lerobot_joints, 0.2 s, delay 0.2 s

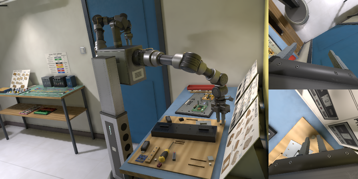R joints 85 100 -124 85 -52 4 -91, 198 -726 37, 0 0 -100, -22 -98 0, 25. L joints 157 31 -130 109 -76 51 128, 429 289 510, 0 0 -100, 44 90 0, 110. Torso joints 811. Base. Camera -1051 -1324 738, 64 71 -30, 70 -70 -15
{"right_j1.pos": 85.4, "right_j2.pos": 99.6, "right_j3.pos": -123.5, "right_j4.pos": 84.7, "right_j5.pos": -52.1, "right_j6.pos": 4.2, "right_j7.pos": -91.2, "right_grip.pos": 23, "left_j1.pos": 156.9, "left_j2.pos": 31.2, "left_j3.pos": -130.1, "left_j4.pos": 109.1, "left_j5.pos": -76.3, "left_j6.pos": 51.3, "left_j7.pos": 127.7, "left_grip.pos": 100, "t1.pos": 811.1, "forward.pos": 0.0, "left.pos": 0.0, "turn_left.pos": 0.0}

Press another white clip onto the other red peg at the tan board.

{"right_j1.pos": 84.3, "right_j2.pos": 98.0, "right_j3.pos": -126.6, "right_j4.pos": 83.7, "right_j5.pos": -47.9, "right_j6.pos": 5.1, "right_j7.pos": -90.1, "right_grip.pos": 18, "left_j1.pos": 157.0, "left_j2.pos": 31.3, "left_j3.pos": -130.1, "left_j4.pos": 109.1, "left_j5.pos": -76.3, "left_j6.pos": 51.3, "left_j7.pos": 127.7, "left_grip.pos": 100, "t1.pos": 811.2, "forward.pos": 0.0, "left.pos": 0.0, "turn_left.pos": 0.0}
